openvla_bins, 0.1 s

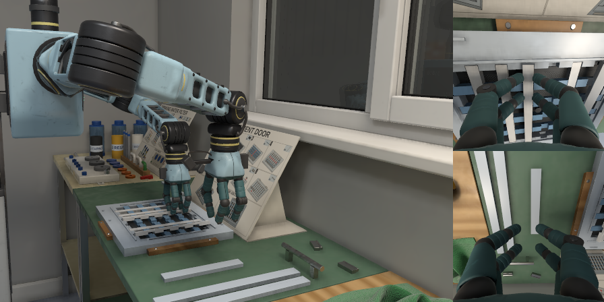R -8 129 893, -3 98 18, -45 -17 88, 21, tips 19 -19 131, 19 19 131, -19 19 131, -19 -19 131. L -142 168 1239, 2 100 7, 45 5 -89, 11, tips 19 13 130, 19 -14 131, -19 -14 131, -19 13 130. Base. Camera 421, 3 -98 -18

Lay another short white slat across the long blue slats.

128 128 128 128 128 128 49 128 128 128 128 128 128 128 128 128 128 128 128 128 129 128 131 128 128 0 128 128 128 128 128 128 128 128 128 128 128 128 128 128 128
